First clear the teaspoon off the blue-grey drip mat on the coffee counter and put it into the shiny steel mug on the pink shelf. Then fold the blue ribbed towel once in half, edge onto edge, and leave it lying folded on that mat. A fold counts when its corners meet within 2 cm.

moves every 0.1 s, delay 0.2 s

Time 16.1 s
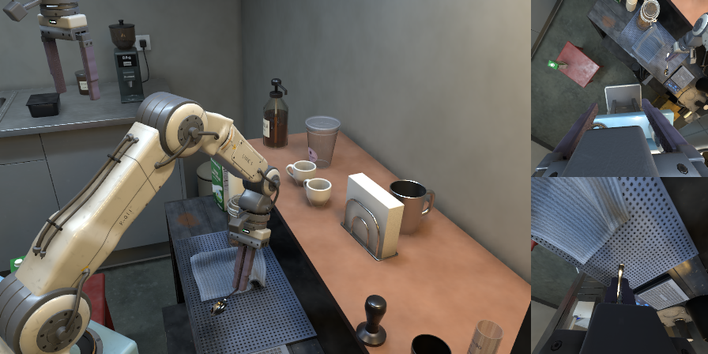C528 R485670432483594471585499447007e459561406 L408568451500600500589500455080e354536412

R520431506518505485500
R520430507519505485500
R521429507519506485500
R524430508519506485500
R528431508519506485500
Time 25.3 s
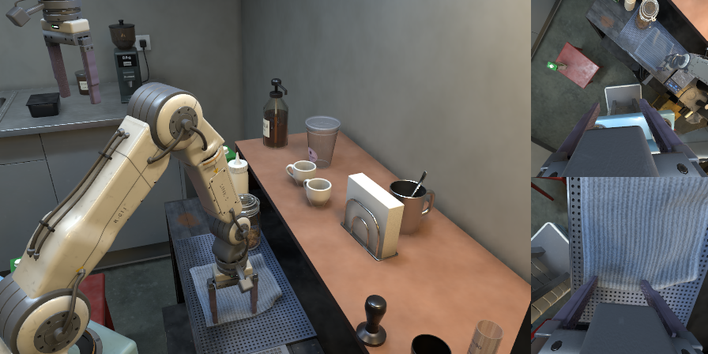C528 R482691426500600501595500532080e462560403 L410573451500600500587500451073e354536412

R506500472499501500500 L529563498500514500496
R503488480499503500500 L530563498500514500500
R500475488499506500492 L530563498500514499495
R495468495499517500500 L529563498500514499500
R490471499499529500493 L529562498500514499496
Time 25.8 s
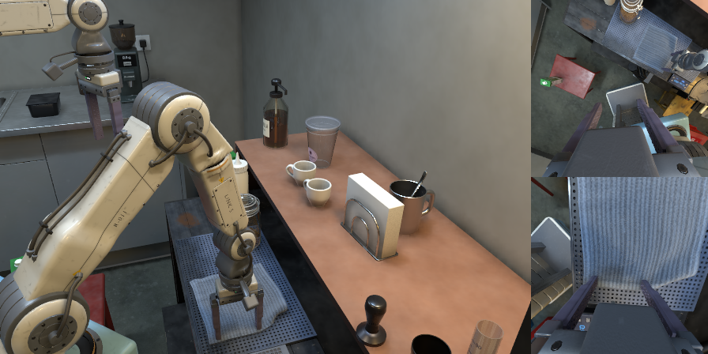C528 R484690415500600501595500530080e463557396 L422598450499600500576500435060e360538413

R485480500500538500500 L529562498500514500500
R484487500500542500494 L529562499500513500496
R484491501500543500500 L529563499500513499500
R484493501500544501495 L530563499500513499496
R484493501500544500500 L529563498500513499500
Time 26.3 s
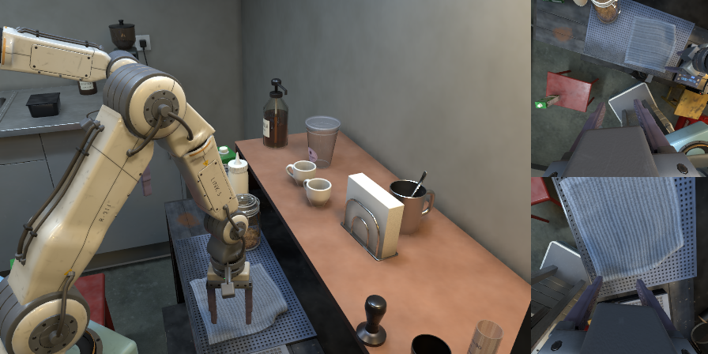C528 R480680415500600500600500492062e456550393 L433622449499600500562500422052e369542417

R483493500500544500494 L529563498501513500497
R484492500500543500500 L529563498501513500500
R484493500500543500495 L529563499500512499500
R485493500500541501500 L528563498500512499500
R485494501500538500500 L526560498500511499500
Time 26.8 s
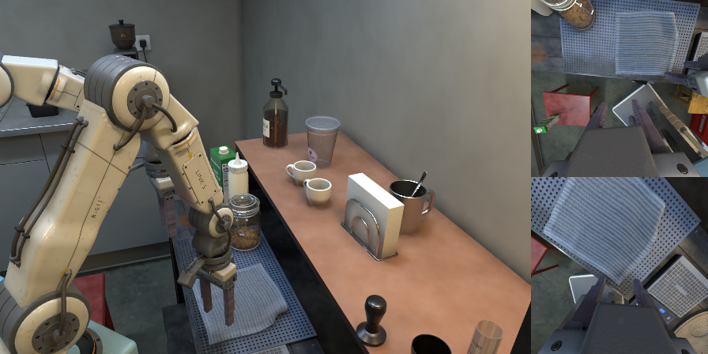C528 R473677415500600500572500430046e450547391 L446651449499600500545501411045e388555423

R488495500500530501500 L522552499500510499500
R492496500500521500500 L517540499500507499500
R496498500500512500500 L510524500
R498499500500505500497 L505511499500502500500
R499500500500501500497
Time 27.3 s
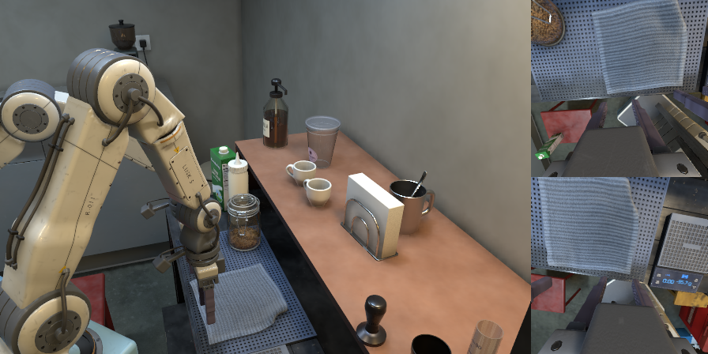C528 R468675415500600500534500406046e447545390 L456673448500600500532500405045e400569426

hold
hold
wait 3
R499514502500499500500 L497514502500498500500
R498529503500497500500 L494528503500496500500
R498539504500496500500 L492539503500495500500
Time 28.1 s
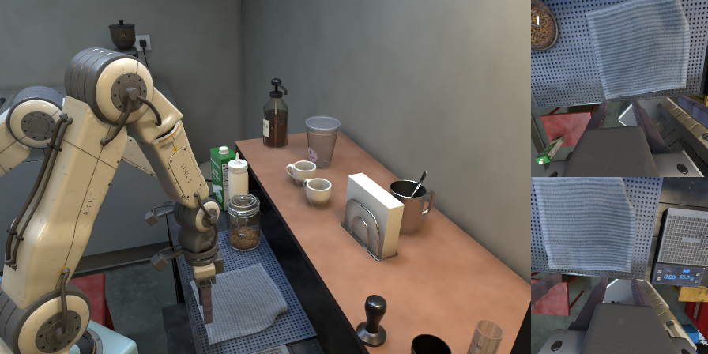C528 R467675415500600500531500405043e447545391 L456675448500600500531500405045e401569426

R498539503500496500500 L493539502
R499532502 L496533501
R500525501500499500493 L498526501500499500491
R501515501 L500516500
R501507501501500500493 L501507500500499500491
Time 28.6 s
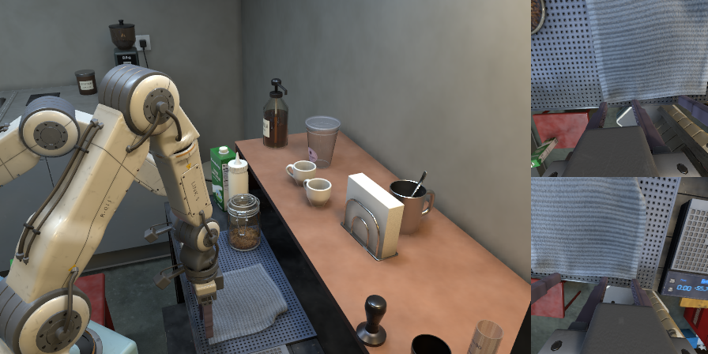C528 R467689416500600500536500407040e455555402 L454689449500600500535500406045e404577428

L502502500
R502502502500500500490 L503502500500500500490
L503502500500500500490
R503502502500500500490 L503502500500500500492
R503501503 L504502500
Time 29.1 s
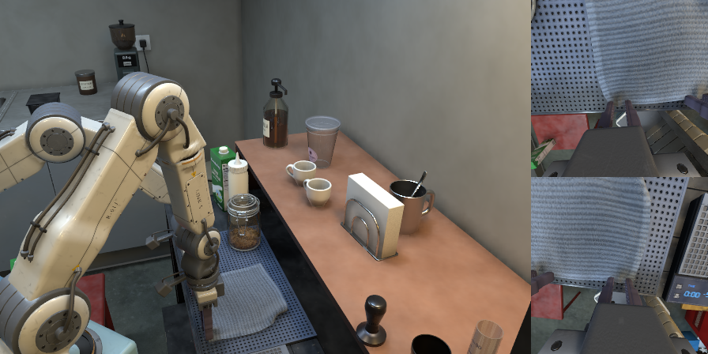C528 R467691416500600500536500407020e456556403 L454691449500600500536500407019e405578429

R503501502500500500495 L504502500500501499493
R504502502500500500495 L504502500500501499494
R503502501
R503502502 L503502501
R504501502
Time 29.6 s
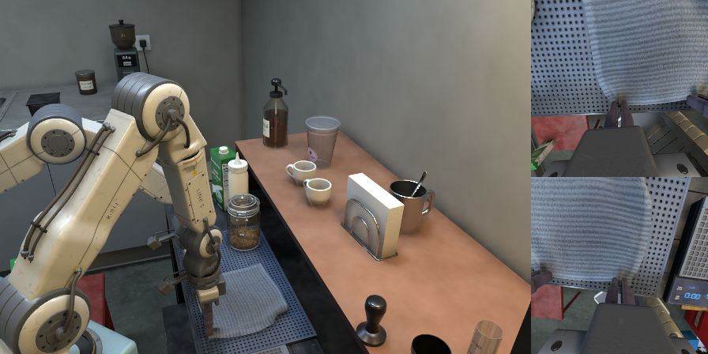C528 R467691417500600500536500407004e456557403 L455691449500600500536500407004e405578429

L503502501
hold
hold
hold
R500498500 L499498500
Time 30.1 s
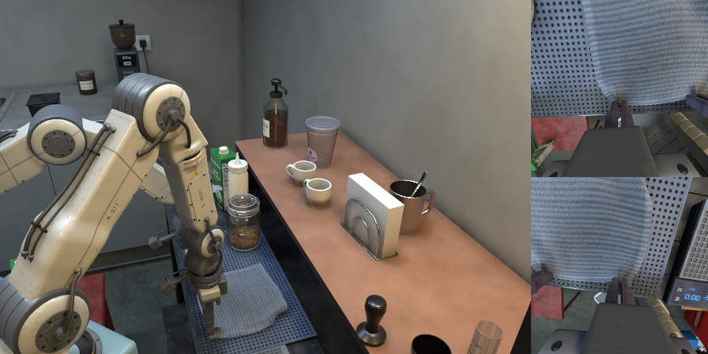C528 R468691418499600500536500407004e456557403 L456691449500600499536500407004e405579429

R496495500 L496495500
R490494500 L489494501
R482495500 L482495502
R478497501 L478497502
R476498501 L477498502
R477499502 L477498502
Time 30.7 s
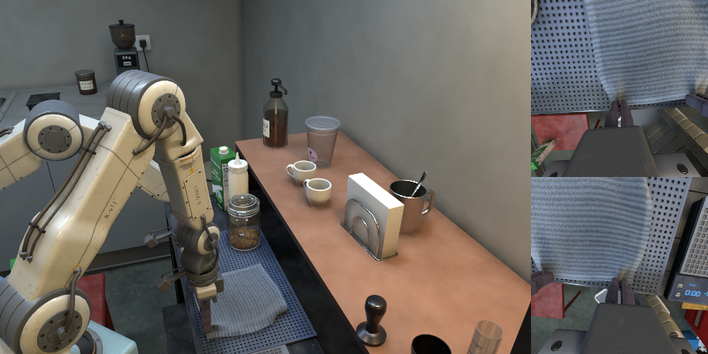C528 R464690418500600500536500407004e453555403 L452690449500600500536499407004e403575429

R479499501 L479499502
R485500501 L485499502
hold
hold
hold
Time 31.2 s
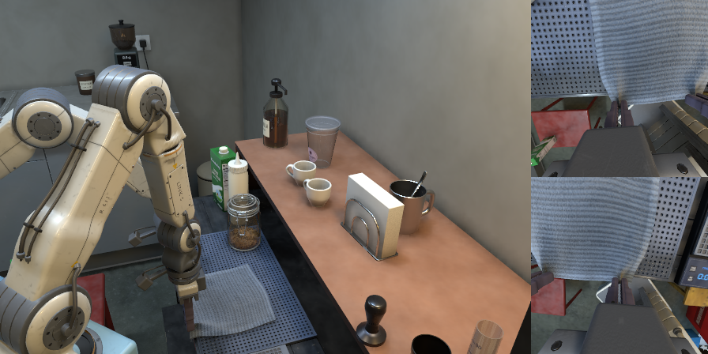C528 R456689418500600500536500407004e448554405 L444689450501600500536499407004e400570430

R505498501 L504499502
R510496503 L509497504
R518491505 L517492506
R523486507 L523486508
R530483510 L530483510
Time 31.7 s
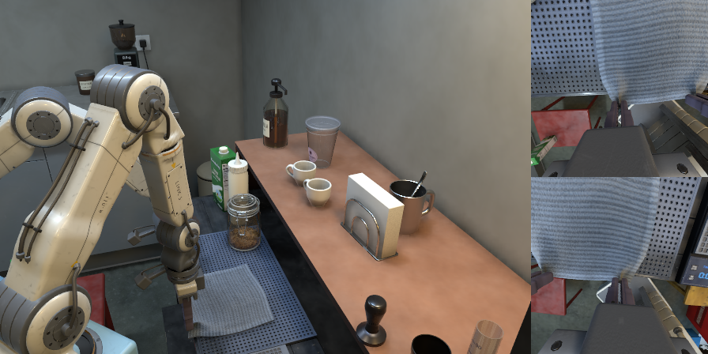C528 R458689419500600500536500407004e449553404 L445689451500600500536499407004e400571430

R535484511 L535484513
R540489513 L539490514
R542495513 L541495515
R541502512 L540502515
R538506511 L537506515
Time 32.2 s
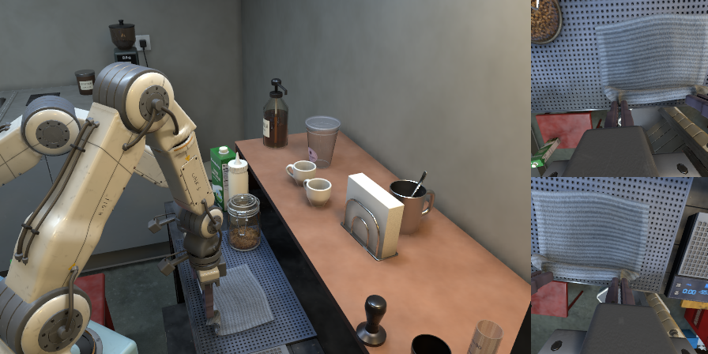C528 R471683424500600500536500407004e453553400 L459683455500600499536499407004e405579431

R533507509 L532508513
R527507508500500499526 L527507511501500500526
R518505504 L517504508
L509502504
hold
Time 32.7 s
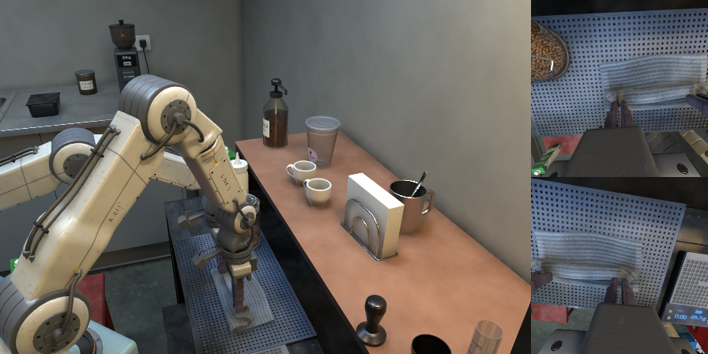C528 R485685428500600500536500407030e460558401 L473685461500600500536500407019e411596433

hold
hold
hold
hold
hold
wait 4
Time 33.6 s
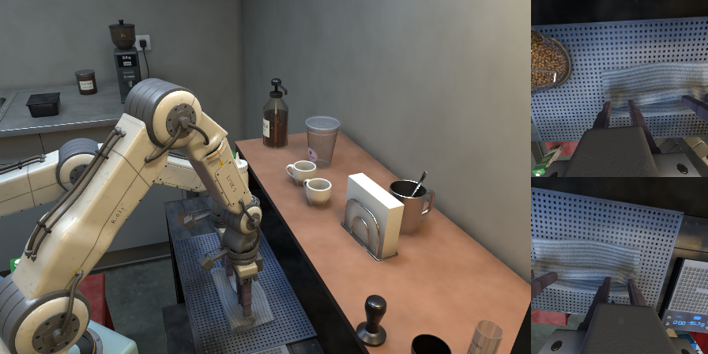C528 R487685429500600500536500407030e461558401 L474685461500600500536500407030e411597433

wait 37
R501500500 L500501500
R503504499 L501504502
R506507499 L504507504
R512509499 L508508508501500498500
R516507500 L513507510502500495500
R520505501 L516505511502500493500
R521503503 L519504511503500492500
R521503504 L519502511503500492500
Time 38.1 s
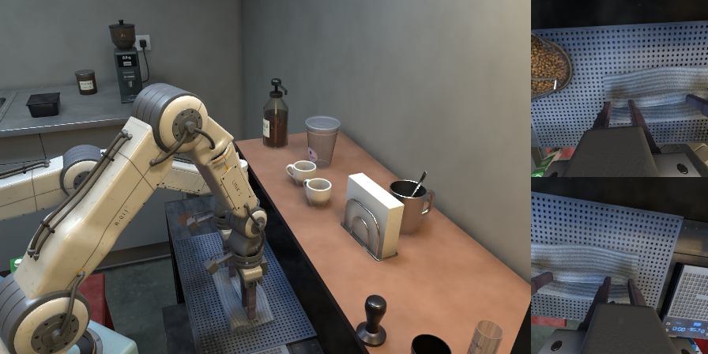C528 R490688428500600500536500407030e463561402 L476688463502600501536500407030e411601434

R519502504 L517501509503500493500
R513501503 L512500506502500495500
hold
hold
R501499500 L500500500
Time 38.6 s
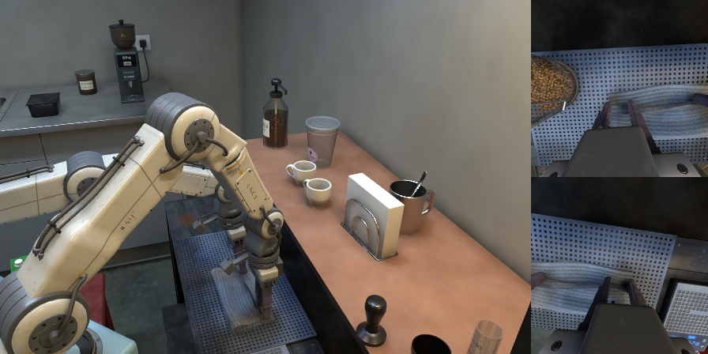C528 R498689430500600500536500407030e468565402 L484689468512599505536500407030e412605435

hold
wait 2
R497487499500500500508 L497487499499500501508
R492473498500500500518 L492473497499500502518
R483459495 L484459495499500503500
R474453491500500500509 L475453491499500504527
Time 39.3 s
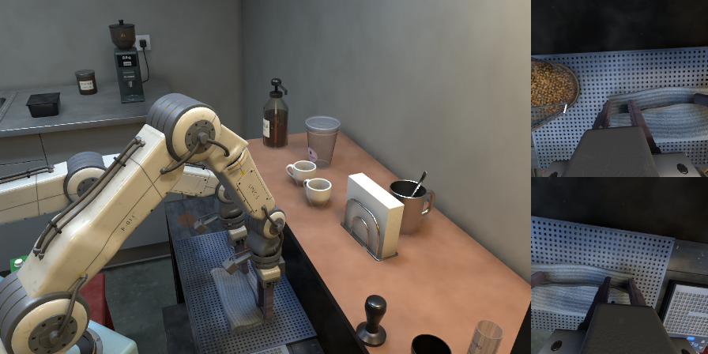C528 R499688430500600500536500407037e467564402 L484688468513599505536500407030e412605435

R465452488 L465452488498500505500
R457452485500501501509 L457452485498500506535
R452454484 L452453483497500506500
R452456483500500501504 L452456483497500506505
R459463486 L458463485498500506500
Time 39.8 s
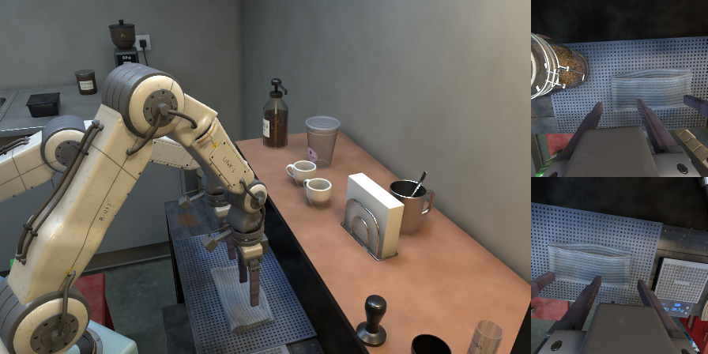C528 R486668425500600500535500406066e450546390 L471668463507600503536500407065e403577432

R468471489 L467472489
R481483493 L481483493499500503500
hold
L497497499
hold
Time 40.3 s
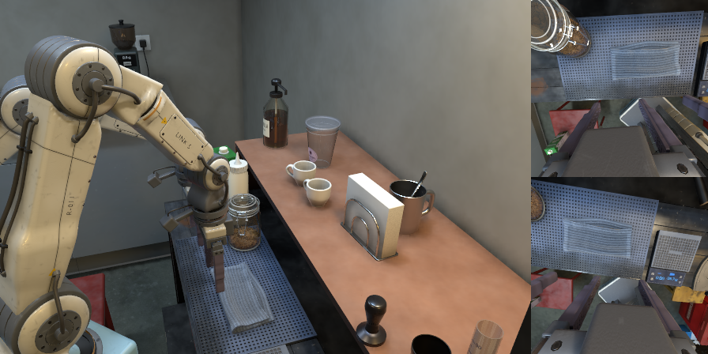C528 R471655420500600501536500407070e438539380 L457655458501600500536500407070e395564428

hold
hold
R507511506500500500493
R515523513500501500483
R524538521499502500500
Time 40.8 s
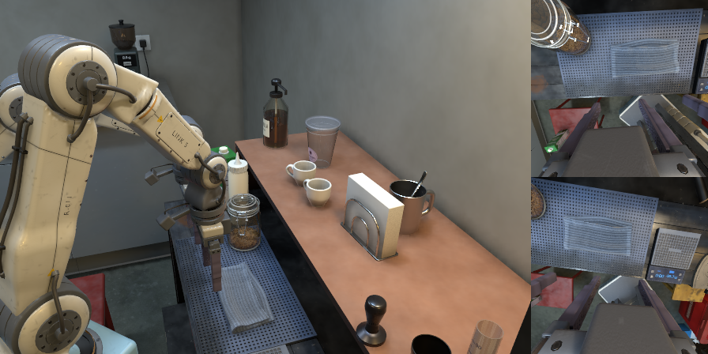C528 R471655420500600500536500407070e439539381 L457654458500600500536500407070e395564428

R530546525500503500472
R532551527500503500500
R532553527500503499468
R528551524500502499500
R523548519
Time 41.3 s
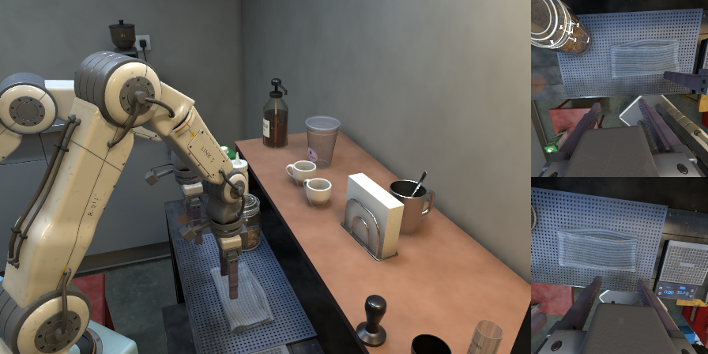C528 R482671429499600500533500405038e454551397 L457654458500600500536500407070e395564428

R515539511
R509530506
R506518503
R507508502
R509502502
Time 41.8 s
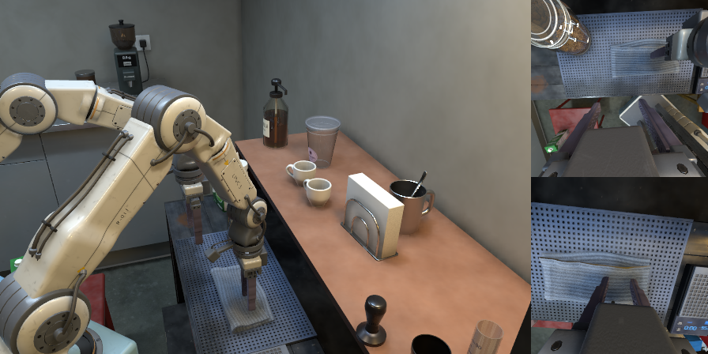C528 R489689436500600499531499405038e463564406 L457654458500600500536500407070e395564428

R510500503
hold
hold
hold
hold
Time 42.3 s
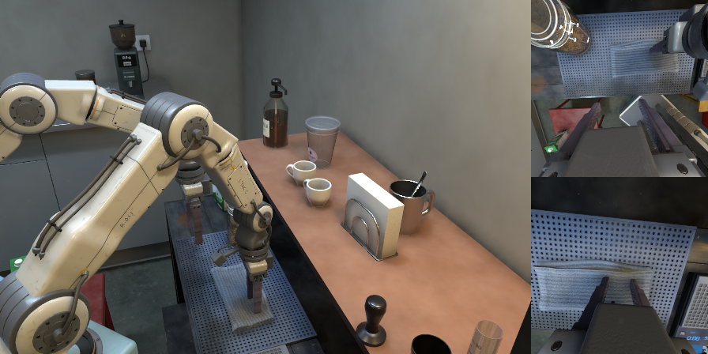C528 R492690436500600500531500405038e464565406 L457654458500600500536500407070e395564428

R500488500
R499475499500500500507
R493461494
R485454488500501500510
R477451482
R471449477500500500510
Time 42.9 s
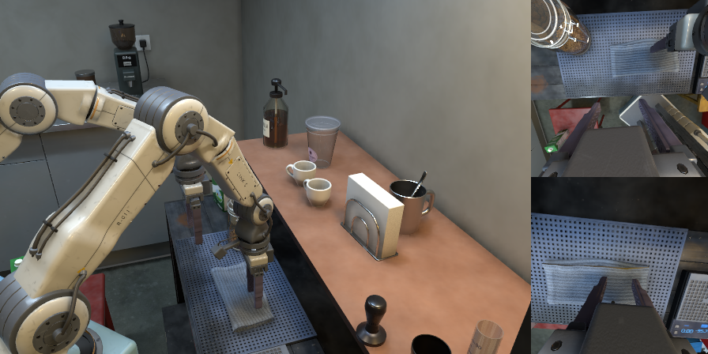C528 R492682436500600500531500405055e460558402 L457655458500600500536500407070e395564428

R468450474
R468452474500500500505
R472460478
R479469483
R487481490
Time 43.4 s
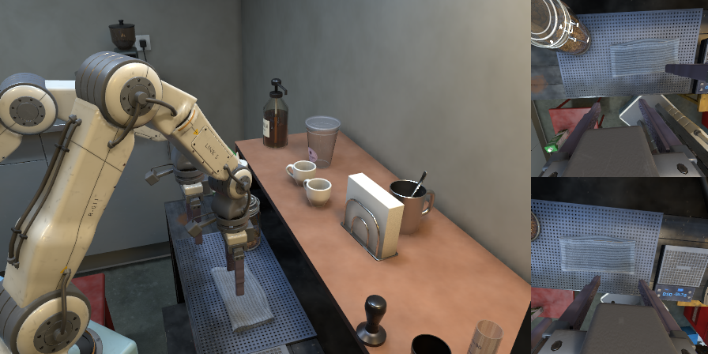C528 R480661426501600500531500405070e444543387 L457654458500600500536500407070e395564428

R494491495
hold
hold
hold
hold
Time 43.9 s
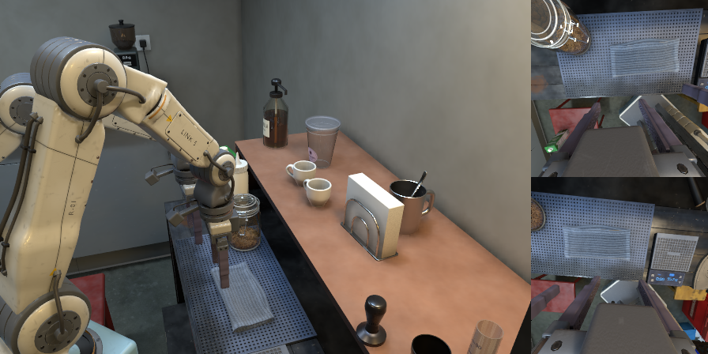C528 R475655423501600500531500405070e440540382 L457654458500600500536500407070e395564428

hold
hold
hold
hold
hold
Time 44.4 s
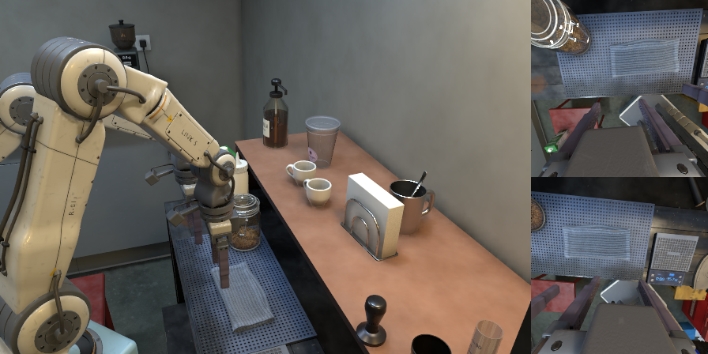C528 R475655423500600500531500405070e440540383 L457654458500600500536500407070e395564428

hold
hold
hold
hold
hold
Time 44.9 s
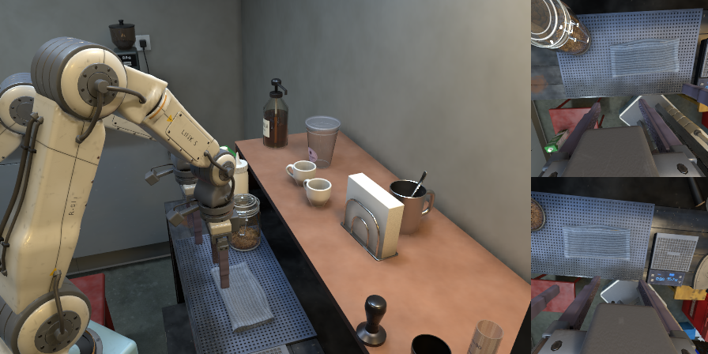C528 R475655423500600500531500405070e440540383 L457654458500600500536500407070e395564428

done
